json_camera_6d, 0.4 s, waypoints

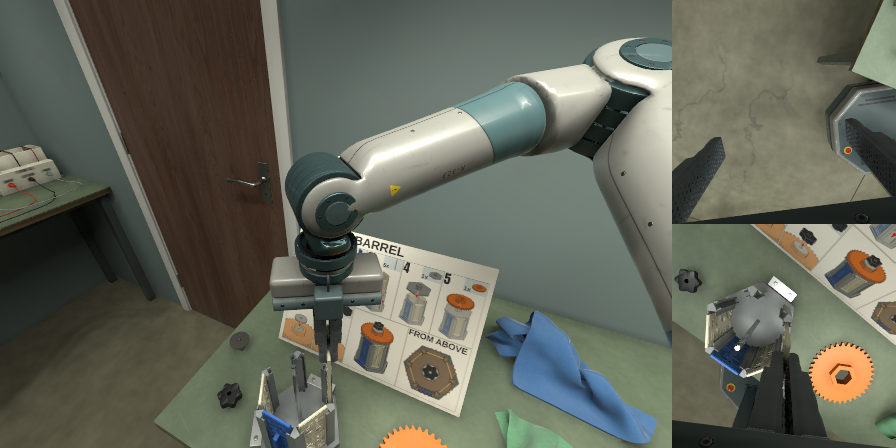R -12 188 426, 0 84 54, 100 -4 7, 4. L -545 93 317, 0 84 54, 100 -4 7, 128. Base. Camera 624, 0 -84 -54
{"right": {"position": [-0.012, 0.188, 0.426], "rotation": [-0.083, -0.539, 0.838, 0.997, -0.042, 0.072], "gripper": 0.004}, "left": {"position": [-0.545, 0.093, 0.317], "rotation": [-0.079, -0.539, 0.839, 0.997, -0.042, 0.066], "gripper": 0.128}, "base": [0.000, 0.000, 0.000]}

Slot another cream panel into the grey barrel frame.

{"right": {"position": [-0.012, 0.252, 0.467], "rotation": [-0.083, -0.539, 0.838, 0.997, -0.041, 0.072], "gripper": 0.000}, "left": {"position": [-0.545, 0.093, 0.317], "rotation": [-0.079, -0.539, 0.839, 0.997, -0.042, 0.067], "gripper": 0.128}, "base": [0.000, 0.000, 0.000]}
